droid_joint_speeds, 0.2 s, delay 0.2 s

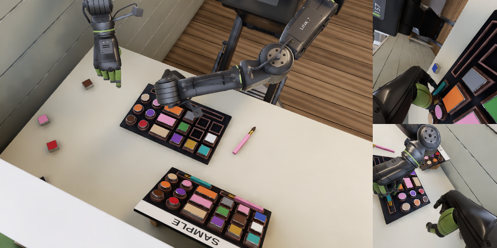R joints 82 69 -83 108 84 -53 5, 492 -270 123, 0 0 -100, 82 57 0, 26, tips 15 18 124, 15 75 125, 6 44 74, -10 40 66, -22 39 59. L joints 73 -9 -83 45 114 -93 -138, 420 -136 28, -2 -41 -91, 100 -4 -1, 6, tips 15 -31 124, 15 -60 126, 7 -45 66, -10 -42 59, -21 -40 54. Torso joints 376. Base. Camera 1008 226 965, -47 -24 -85, -45 89 0

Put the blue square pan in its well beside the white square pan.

[0.00, 0.00, 0.00, 0.00, 0.00, 0.00, 0.00, 0.73, 0.000, 0.000, 0.000, 0.000, 0.000, 0.000, 0.000, 0.000, 0.000, 0.000, 0.000, 0.000, 0.000, 0.000, 0.000, 0.03, 0.01, 0.02, 0.03, 0.01, -0.02, 0.04, 0.91, 0.000, 0.000, 0.000, 0.000, 0.000, 0.000, 0.000, 0.000, 0.000, 0.000, 0.010, 0.012, 0.000, 0.000, 0.005, 0.000, 0.000, 0.000, 0.00]
